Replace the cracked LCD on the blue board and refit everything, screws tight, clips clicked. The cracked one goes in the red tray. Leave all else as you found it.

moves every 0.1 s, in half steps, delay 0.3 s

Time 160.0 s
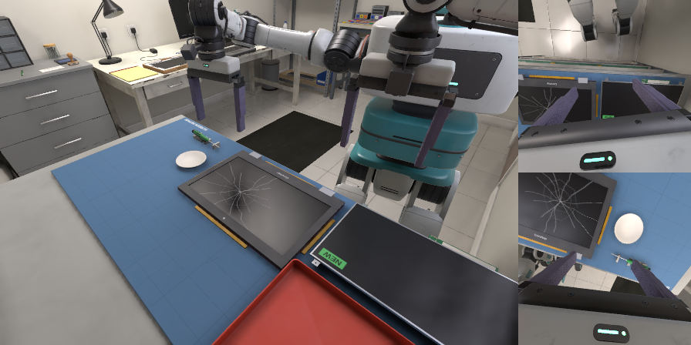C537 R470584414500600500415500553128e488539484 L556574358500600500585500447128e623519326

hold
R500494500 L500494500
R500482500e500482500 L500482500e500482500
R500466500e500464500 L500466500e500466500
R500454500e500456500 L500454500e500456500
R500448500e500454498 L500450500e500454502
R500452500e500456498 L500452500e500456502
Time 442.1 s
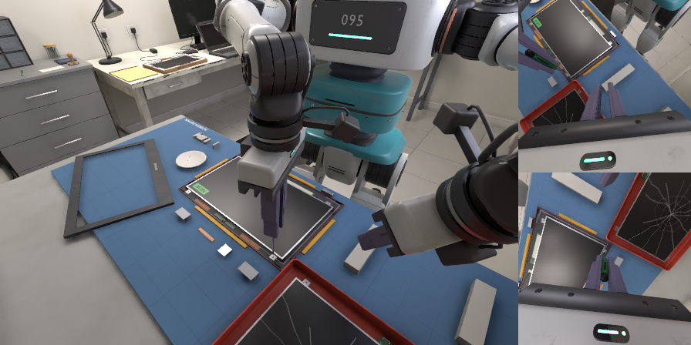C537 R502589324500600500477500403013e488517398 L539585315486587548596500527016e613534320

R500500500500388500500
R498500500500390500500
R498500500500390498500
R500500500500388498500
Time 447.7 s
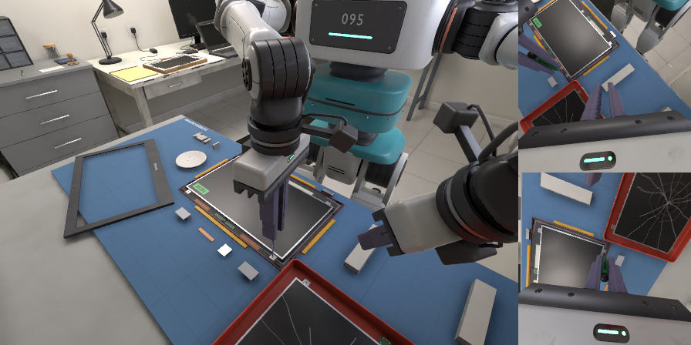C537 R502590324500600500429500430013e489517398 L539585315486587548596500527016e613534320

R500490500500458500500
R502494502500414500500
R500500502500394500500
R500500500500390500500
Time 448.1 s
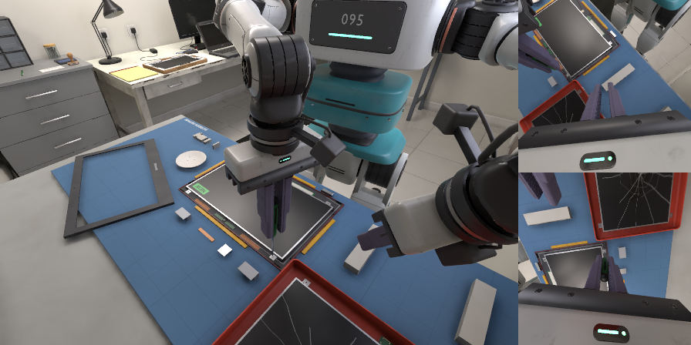C537 R502589324500600500419500441013e489516398 L539585315486587548596500527016e613534320

R500500500502388500500
R500500500500388500500
R500500500500390500500
R500500500500390500500
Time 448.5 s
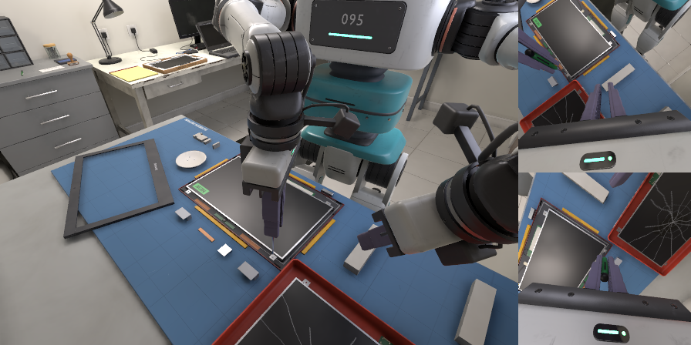C537 R502589324500600501488500401013e488517398 L539585315486587548596500527016e613534320

R500500500500390500500
R500500500500390500500
R498500500500388498500
R500500500500388498500
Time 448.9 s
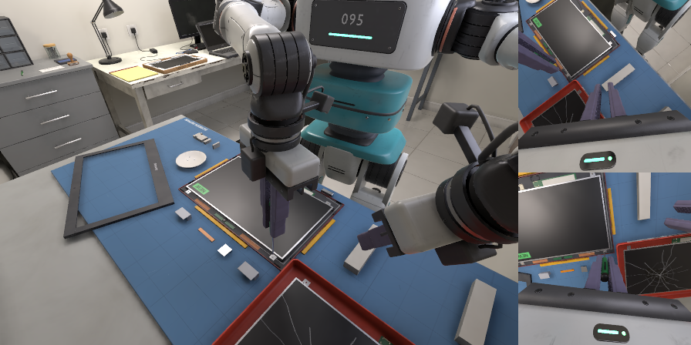C537 R502589324499600500565501424013e488518398 L539585315486587548596500527016e613534320

R498500500500390500500
R500500500500390500500
R500500500500388500500
R500500500500388500500
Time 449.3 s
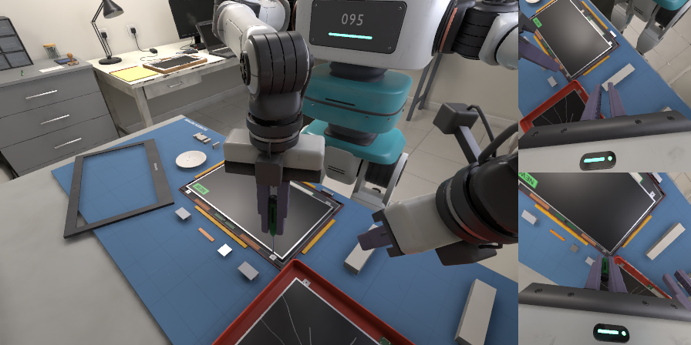C537 R502589325500600500600500498013e487519398 L539585315486587548596500527016e613534320

R498500500500390500500
R500500500500390500500
R500500500500388500500
R500500498500388500500
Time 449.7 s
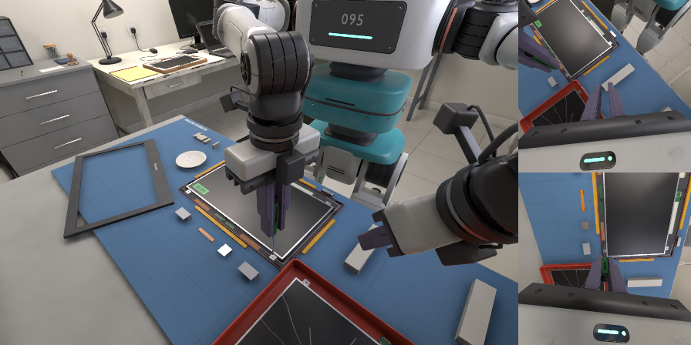C537 R502589324500600500569500573013e487520398 L539585315486587548596500527016e613534320

R500500498502390500500
R502500500502390500500
R502500500500388500500
R500500500500388500500
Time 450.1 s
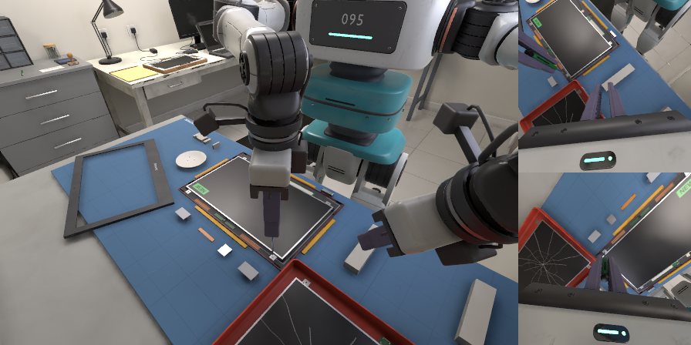C537 R502589324500600500492500600013e487521398 L539585315486587548596500527016e613534320

R498500500500390500500
R500500500500390500500
R500500500500388500500
R500500500500396500500
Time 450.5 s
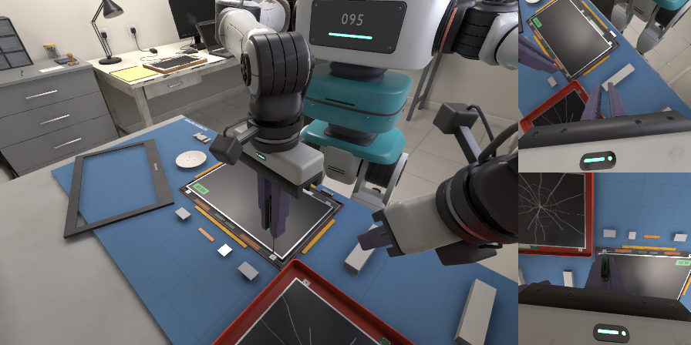C537 R502589324500600500421500561013e488521398 L539585315486587548596500527016e613534320

R500500500500436500500
R500500500500478500500
R500500500500496500500
hold
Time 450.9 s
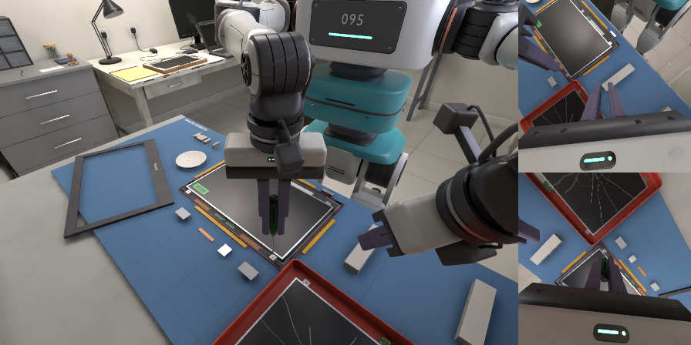C537 R502589324500600500400500496013e487522398 L539585315486587548596500527016e613534320

hold
R500508500
R500516500500508500500
R500512500500546500500
R500506498500588500500
